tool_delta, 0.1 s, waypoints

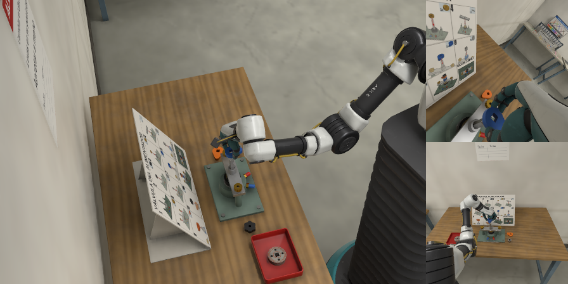R -14 1361 1181, 0 100 1, -43 -1 90, 32, tips 16 24 124, 24 71 125, 6 71 125, -10 43 56, -22 42 51. Base. Camera 1562, -4 74 67, 100 5 0

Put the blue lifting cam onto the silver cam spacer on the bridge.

R499500529500500498486t503526492i498485496m499487495r500500500l501499501 B500501500
